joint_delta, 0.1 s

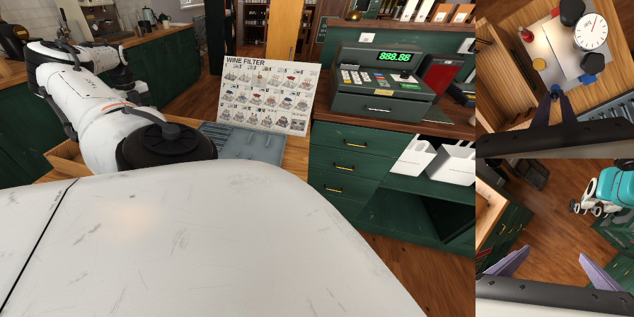R joints 169 54 -141 83 126 -115 17, 360 -421 419, 0 0 -100, 0 100 0, 128. L joints 77 130 -102 46 112 -81 -137, -130 788 90, 0 -1 -100, 77 64 0, 21. Torso joints 389. Base. Head 77 41. Camera 88 82 506, 16 73 -66, 98 -22 0

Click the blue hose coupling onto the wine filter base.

L504503497508498509504479 B500500500
